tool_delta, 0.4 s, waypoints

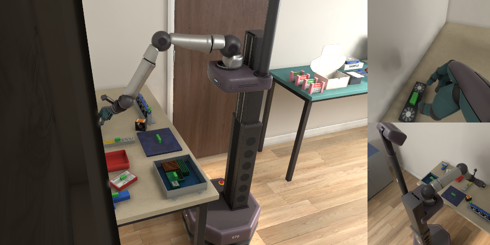R -439 869 1464, -52 82 -24, -42 0 91, 23, tips 15 21 124, 15 73 126, 6 43 74, -10 41 66, -22 39 60. Base. Camera 1801, 2 50 86, 100 -3 0

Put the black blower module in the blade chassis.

R500497555500500500501t500501500i500500500m500500500r500500500l501500500 B500500500
